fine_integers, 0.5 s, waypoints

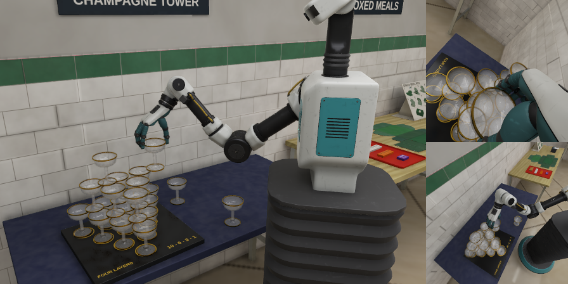R 573 -204 379, 0 0 -100, 77 64 0, 79, tips 15 1 125, 21 95 126, 4 95 125, -12 92 122, -28 94 108. Base. Camera 140 1001 825, 17 -93 -33, -98 -18 0
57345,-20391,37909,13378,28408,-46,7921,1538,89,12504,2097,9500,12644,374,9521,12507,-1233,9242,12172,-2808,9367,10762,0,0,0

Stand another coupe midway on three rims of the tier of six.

57270,-20535,37953,13381,28394,-14,6408,1638,3588,12304,2018,7481,12746,413,8278,12421,-1234,9224,12173,-2806,9368,10775,1319,659,854
